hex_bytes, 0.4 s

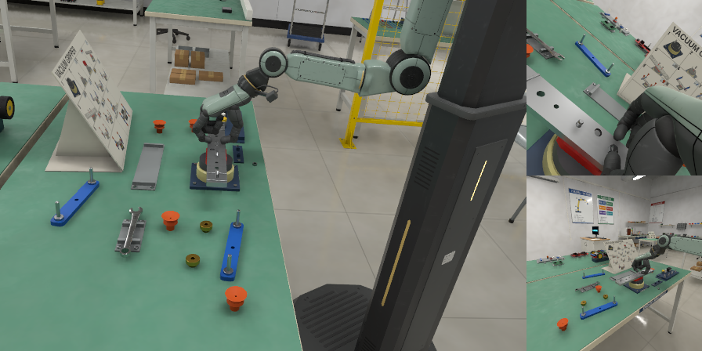R -66 544 1135, -4 100 -1, -98 -4 -17, 9, tips 22 37 129, 24 77 130, 8 53 89, -13 48 80. Base. Camera 1432, 6 48 87, 99 -11 0

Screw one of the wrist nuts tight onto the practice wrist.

8098167FF7F582E2CFED0800800800800800800800800800800800800800800800
